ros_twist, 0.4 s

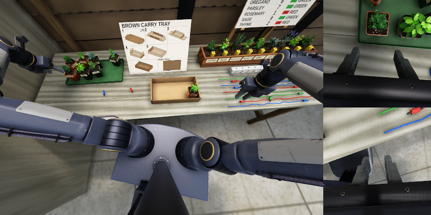R 359 -335 163, 0 0 -100, 0 -100 0, 26. L 342 685 158, 33 9 -94, 26 -97 0, 61. Base. Camera 29 12 642, 38 7 -92, 18 -98 0

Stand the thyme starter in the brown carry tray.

right_twist: {linear: {x: 0.000, y: 0.000, z: 0.000}, angular: {x: 0.00, y: 0.00, z: 0.00}}
right_gripper: {position: 0.026}
left_twist: {linear: {x: 0.098, y: 0.027, z: -0.092}, angular: {x: 0.00, y: 0.00, z: 0.00}}
left_gripper: {position: 0.072}
cmd_vel: {linear: {x: 0.000, y: 0.000}, angular: {z: 0.000}}
